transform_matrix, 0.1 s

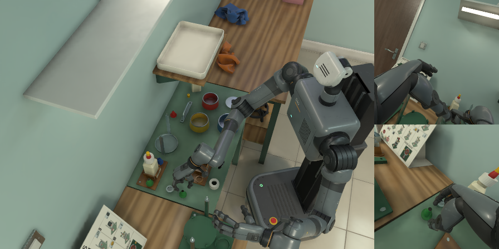R 659 63 55, 0 23 -97, 99 -10 -2, 22, tips 17 20 123, 26 74 125, 6 43 75, -13 40 66. L 525 331 338, 32 -89 -31, -91 -20 -36, 96, tips 17 13 122, 29 -106 124, 6 -107 125, -18 -107 121. Base. Camera 733 793 1564, -9 -58 -81, -98 19 -3
right matrix: 0.102 0.995 0.003 0.659 0.968 -0.100 0.229 0.063 0.228 -0.020 -0.973 0.055; gripper: 0.022; thumb: 0.017 0.020 0.123; index: 0.026 0.074 0.125; middle: 0.006 0.043 0.075; ring: -0.013 0.040 0.066
left matrix: -0.257 -0.911 0.322 0.525 -0.400 -0.203 -0.894 0.331 0.880 -0.358 -0.313 0.338; gripper: 0.096; thumb: 0.017 0.013 0.122; index: 0.029 -0.106 0.124; middle: 0.006 -0.107 0.125; ring: -0.018 -0.107 0.121
base: 0.000 0.000 0.000

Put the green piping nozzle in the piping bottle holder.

right matrix: 0.102 0.995 0.005 0.662 0.968 -0.100 0.231 0.072 0.230 -0.018 -0.973 0.034; gripper: 0.020; thumb: 0.017 0.023 0.123; index: 0.026 0.071 0.124; middle: 0.006 0.044 0.074
left matrix: -0.257 -0.911 0.321 0.525 -0.400 -0.202 -0.894 0.332 0.880 -0.358 -0.312 0.338
